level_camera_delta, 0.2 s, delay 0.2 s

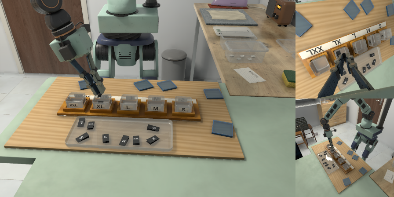R -159 397 647, 37 93 -3, 92 -37 -13, 11. Base. Camera 492, 0 56 83, 100 0 0

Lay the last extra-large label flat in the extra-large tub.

R500503501497493500499 B500500500
